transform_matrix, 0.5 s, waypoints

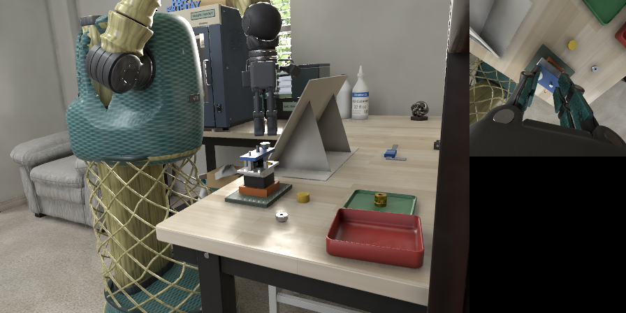R 573 -258 926, 0 -1 -100, 35 -94 1, 34. Camera 902 -1020 1054, -47 85 -23, 88 47 -6
matrix: 0.938 0.346 0.002 0.573 0.346 -0.938 -0.007 -0.258 -0.001 0.007 -1.000 0.926; gripper: 0.034

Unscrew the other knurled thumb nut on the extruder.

matrix: 0.983 0.184 0.001 0.561 0.184 -0.983 0.002 -0.238 0.001 -0.002 -1.000 0.919
